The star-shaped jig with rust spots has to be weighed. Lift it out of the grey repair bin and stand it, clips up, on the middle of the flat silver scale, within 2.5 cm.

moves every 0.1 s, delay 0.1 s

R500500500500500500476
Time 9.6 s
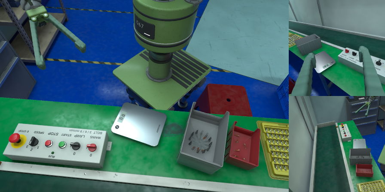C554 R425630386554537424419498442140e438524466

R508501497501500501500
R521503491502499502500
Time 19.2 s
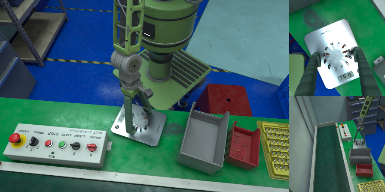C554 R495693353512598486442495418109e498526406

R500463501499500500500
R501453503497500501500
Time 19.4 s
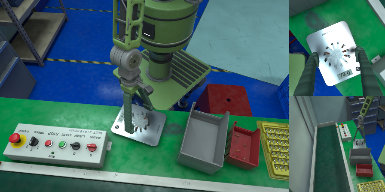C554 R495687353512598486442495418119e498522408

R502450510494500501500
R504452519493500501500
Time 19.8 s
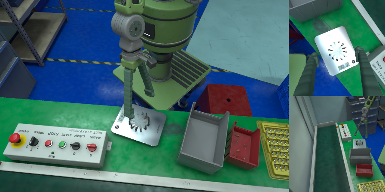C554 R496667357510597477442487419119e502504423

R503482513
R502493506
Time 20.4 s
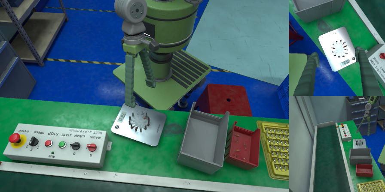C554 R497658363509596473442483420119e504495432

hold
hold
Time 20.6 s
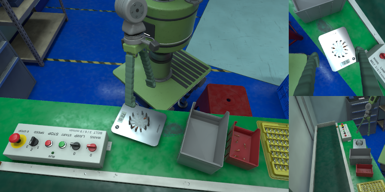C554 R497658363508596473442482420119e504495432

hold
hold
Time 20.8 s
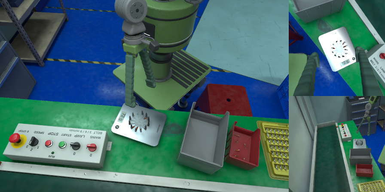C554 R497658363509596473442482420119e504495432

hold
hold
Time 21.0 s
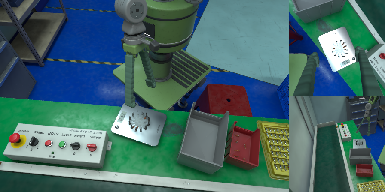C554 R497658363509596473442482420119e504495432

hold
hold
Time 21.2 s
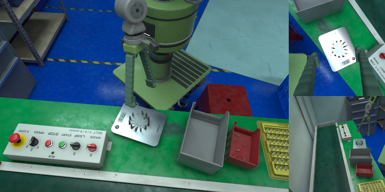C554 R497658363509596473442482420119e504495432

done
